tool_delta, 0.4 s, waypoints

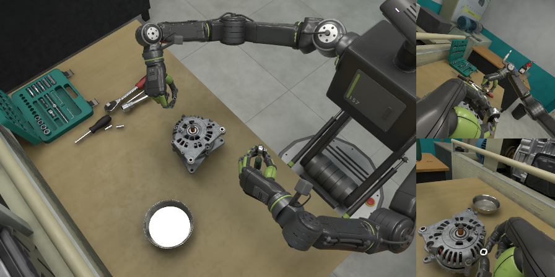R -116 1060 701, 43 88 -19, -25 -8 -96, 1, tips 18 35 106, 19 57 108, 7 44 65, -10 42 58, -22 42 52. L 117 865 425, 16 35 92, 98 1 -18, 7, tips 14 -35 124, 22 -58 125, 5 -57 125, -10 -43 56, -22 -42 51. Camera 1968, -1 88 47, 100 1 0

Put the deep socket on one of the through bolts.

R524510515501518515499t500504499i501496498m500500500r500500500l501499500 L500500500500500500493t503480493i499510496m500512494r500500500l500500500
